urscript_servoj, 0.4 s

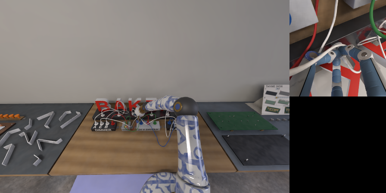R joints 10 47 35 94 152 -11 164, 671 218 63, 49 39 -78, 48 63 62, 0, tips 0 -1 141, 10 4 145, -11 3 146. Torso joints 524. Base. Camera 27 149 718, 82 -2 -58, -2 -100 0
servoj([0.1790, 0.8200, 0.6024, 1.6368, 2.6443, -0.1930, 2.8619])
rq_move(255)
set_thumb([0.000, -0.001, 0.141])
set_index([0.010, 0.004, 0.145])
set_middle([-0.011, 0.003, 0.146])
set_torso([0.524])
set_base([0.000, 0.000, 0.0000])

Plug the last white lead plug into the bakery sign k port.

servoj([0.1736, 0.8297, 0.5953, 1.6343, 2.6421, -0.1891, 2.8626])
rq_move(233)
set_thumb([0.000, 0.009, 0.135])
set_index([-0.015, -0.008, 0.127])
set_middle([0.015, -0.008, 0.128])
set_base([0.000, 0.000, -0.0001])
